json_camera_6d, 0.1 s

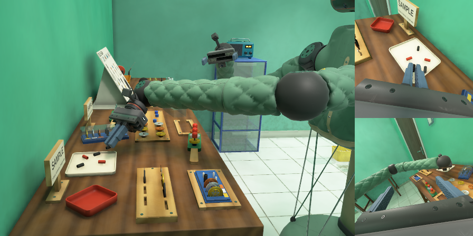R 162 -229 1272, -23 33 -92, -95 11 28, 110. L -197 73 960, -47 74 -49, -80 -13 59, 8. Base. Camera 383, 2 -96 -27
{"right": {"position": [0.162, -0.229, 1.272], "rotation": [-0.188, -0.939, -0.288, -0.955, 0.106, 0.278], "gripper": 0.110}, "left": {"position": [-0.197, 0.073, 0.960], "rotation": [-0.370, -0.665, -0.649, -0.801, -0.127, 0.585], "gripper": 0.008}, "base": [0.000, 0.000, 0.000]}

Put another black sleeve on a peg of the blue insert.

{"right": {"position": [0.163, -0.229, 1.272], "rotation": [-0.187, -0.939, -0.290, -0.955, 0.104, 0.279], "gripper": 0.110}, "left": {"position": [-0.169, 0.068, 0.942], "rotation": [-0.563, -0.632, -0.533, -0.679, -0.013, 0.734], "gripper": 0.000}, "base": [0.000, 0.000, 0.000]}
